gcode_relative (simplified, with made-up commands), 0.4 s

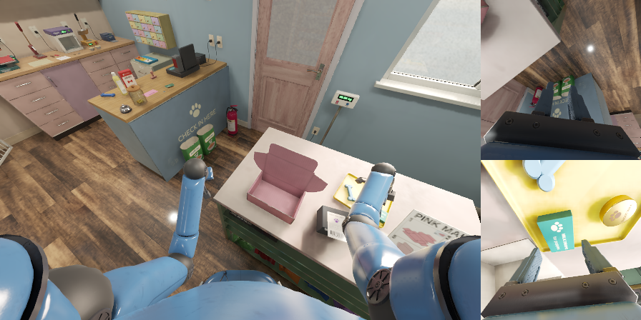R 430 -668 921, -31 -35 -89, 75 -67 0, 78. L 526 171 1021, 41 8 -91, -19 98 -1, 30. Base. Head 0 50. Camera 108 0 1658, 64 0 -77, 0 -100 0

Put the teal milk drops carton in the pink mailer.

T1 G91 G1 X-1.4 Y-1.0 Z-33.1 A1.8 B-1.8 C0.4 S77.7
